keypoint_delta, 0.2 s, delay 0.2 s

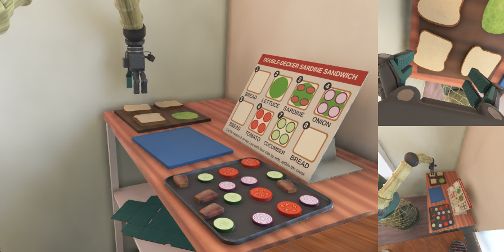R -210 290 1325, -1 100 -1, 37 0 -93, 112. Base. Camera 394, 0 32 95, 100 0 0

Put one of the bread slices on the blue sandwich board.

R499538528513499506490500499 B500500500
